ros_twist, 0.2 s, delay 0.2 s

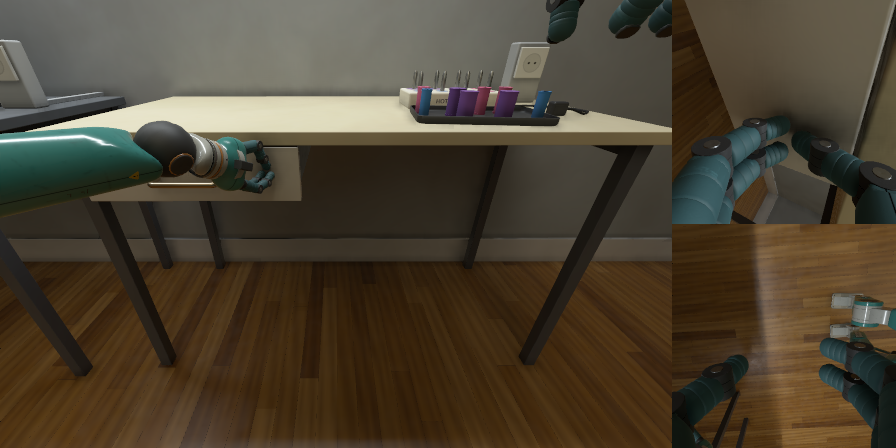R 420 -177 955, -1 -1 -100, -100 0 1, 55, tips 0 -37 145, 12 35 146, -12 35 147. L 759 149 721, 84 -32 -44, 41 -14 90, 1, tips 0 14 143, 12 -4 147, -12 -4 146. Base. Head 0 30. Camera 184 0 928, 87 0 -50, 0 -100 0

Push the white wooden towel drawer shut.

right_twist: {linear: {x: 0.000, y: 0.000, z: 0.000}, angular: {x: 0.00, y: 0.00, z: 0.00}}
right_gripper: {position: 0.056}
right_thumb: {thumb_x: 0.000, thumb_y: 0.000, thumb_z: 0.000}
right_index: {index_x: 0.000, index_y: 0.000, index_z: 0.000}
right_middle: {middle_x: 0.000, middle_y: 0.000, middle_z: 0.000}
left_twist: {linear: {x: 0.020, y: -0.001, z: 0.001}, angular: {x: -0.05, y: -0.03, z: -0.02}}
left_gripper: {position: 0.000}
left_thumb: {thumb_x: 0.000, thumb_y: -0.020, thumb_z: -0.003}
left_index: {index_x: 0.000, index_y: 0.000, index_z: 0.000}
left_middle: {middle_x: 0.000, middle_y: 0.000, middle_z: 0.000}
cmd_vel: {linear: {x: 0.000, y: 0.000}, angular: {z: 0.00}}
head: {pan: 0.00, tilt: 0.00}
